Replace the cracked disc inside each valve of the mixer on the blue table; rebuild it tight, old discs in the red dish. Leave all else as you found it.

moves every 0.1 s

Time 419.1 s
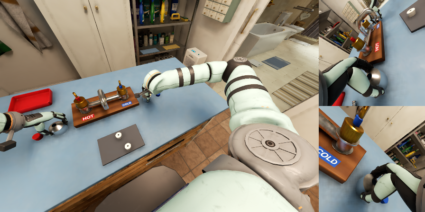C552 R495613349500600500467500595044t513512604i520568605m505568605e577553330 L406613299500600500456500410044t513491605i521435605m505435605e378543212

hold
R500499500t501512499i499494500m500494499 Lt501488499i499506499m500506499
Rt500504500i500498500m500498500 Lt500496500i500502500m500502500
Rt500499500i500501500m500501500 Lt500501500i500499500m500499500
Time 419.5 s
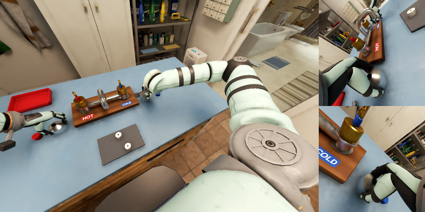C552 R495612349500600500467500595045t513511605i520568605m505568605e577552330 L406612299500600500457500410045t513492605i521435605m505434605e378543212

Rt500499500i500502500 L501499499500501500500t500501500i500499500m500499500
Rt500499500i500502500m500502500 Lt500501500i500498500m500498500
R501499499500501500500t500498500i500503500m500503500 Lt500502500i500497500m500497500
R501498499t500494500i500505500m500506500 L501498500t500505500i500493500m500493500
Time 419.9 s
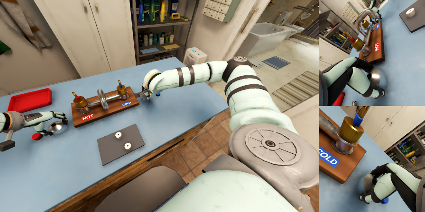C552 R495612349500600500468500595049t513509605i520570605m505570605e577553330 L406612298500600500456500410049t513494605i521432605m505432605e378544211

R501492499t500490500i500509500m500509500 L501492499t500509500i500489500m500489500
R501485499i500507500m500507500 L501485499t500506500
R500476499500499501500t500495500 L501476499i499494500
R499468499500501500500 L501468500500501500500
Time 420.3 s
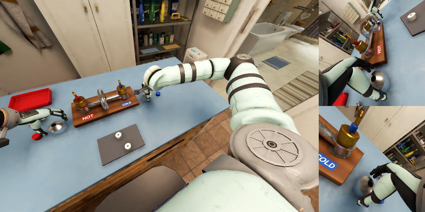C552 R495606349500600500468500595066t513500605i520579606m505579605e577549330 L406607298500600500456500410067t513501605i521422605m505422605e378541210

R494458498500512500500 L504459505500511500500
R488451497500523500500 L509451510500523500500
R481449497500532500500 L513448515500533500500
R474451496500538499500e440453500 L516451519500539500500
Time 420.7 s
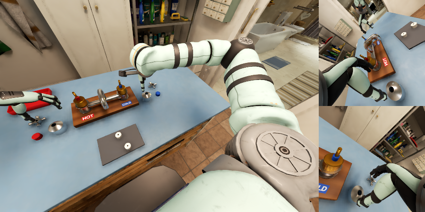C552 R490587348499600500499500600067t513499605i520579605m505579605e565537332 L409587303500600500430500429068t513501605i520421605m505421605e379537216

R463464494500541499500e425453492 L524465528500541500500
R454480492500540499500e416454479 L531480535500539500500e529510569
R457491492500534499500e421458468 L530492533500533500500e534517565
R465496493501527500500e434468464 L525498527500527500500e536518554
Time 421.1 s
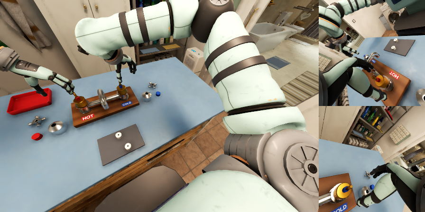C552 R472577345501600499554501584067t513499605i520579605m505579605e532516323 L421577317501600500402501479068t513501605i520421605m505421605e391540242

R477499495501519501500e454482471 L517501517500519501500e530515538
R489501497501512501500e472494482 L510504507501512501500e519512522
R497501498e486500492 L505503502e509507510
R500500499500501501500 L502501500500501501500e505503505
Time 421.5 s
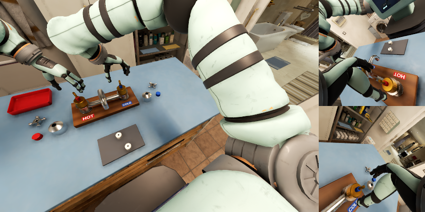C552 R465578344500600500570500571067t513499605i520579605m505579605e518510314 L426578322501600500400501500068t513501605i520421605m505421605e399545253

hold
R502499500500500500500
R502501499t500502500i500498500m500497500 L501500499t500498500i500502500m500503500
R502510499t500508500i500496500m500495500 L501509498t500492500i500508500m500505500
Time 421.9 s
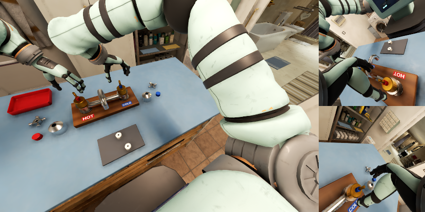C552 R465579345500600500570500571066t513500605i520579605m505579605e518510314 L426579322500600500400500500067t513501605i520421605m505422605e399546254

R502521500500500499500t500509500i500496500m500495500 L501520498t500490500i500510500e502520502
R501529500t500504500i500496500m500495500e491516503 L501528499t500496500i500504500m500505500e502526502
R501531500t500504500i500496500m500495500e490517503 L501532499t500496500i500503500m500505500
R501527499i500496500e492516503 L501527499m500502500
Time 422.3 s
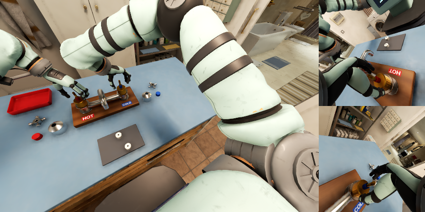C552 R465591345501600500571500571053t513507605i520573605m505572605e516516315 L426591322500600500400500500052t513493605i520429605m505428605e399555253

R501519499t500501500i500499500m500499500e495512502 L501518499t500492500i500504500m500503500
R502510499t500506500i500497500m500497500e496508501 L501509498t499500500i500501500m500501500
Rt500501500i500499500m500499500 Lt500495500i500503500m500505500
Rt500506500i500496500m500496500 Lt500502500i500499500m500501500
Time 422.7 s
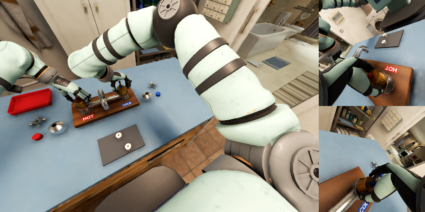C552 R465597345501600500570500571046t513511605i520570605m505569605e514519315 L426597322500600500400500500046t513489605i520431605m505431605e399558253

Rt500498500i500499500m500501500
Rt500501500i500498500m500498500 Lt500499500i500503500m500503500
Rt500499500i500495500m500495500 Lt500496500i500505500m500505500
Rm500495500 Lm500505500
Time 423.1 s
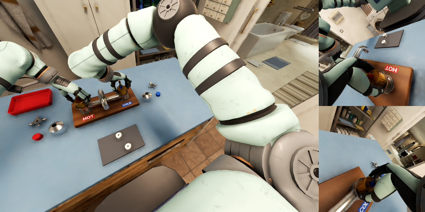C552 R465597345501600500570500571044t513511605i520568605m505567605e514519315 L425597322500600500400500500042t513488605i520434606m505434605e399558253

Ri500495500m500495500 Lt500495500i500505500m500505500
Ri500495500m500495500 Lt500499500i500505500m500501500
Ri500495500m500495500 Lt500494499i500503499m500504499
Ri500494500m500499500 Lt501478495i499510498m500511497
Rt500508499i500496499m500497499 Lt503465487i498517495m499517493
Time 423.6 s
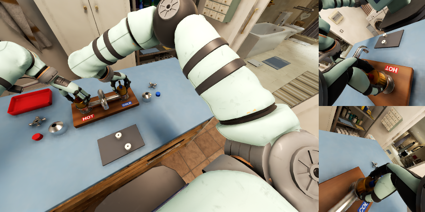C552 R465597345501600500570500571038t513510605i520561606m505561606e514519315 L425597322500600500400500500036t513485605i520437605m505437605e399558253

Rt501524495i499490497m500490496 Lt504461484i498519494m499519492
Rt503537488i498483494m499483493 Lt504461484i498521494m499521492
R501499499500499500500t502530492i498485496m500485495 L502498499500498500500t503464486i498519495m500519493
R501498499501492501500t502526493i498486496m500487495 L502498499500492500500t502472491i498516497m501515495
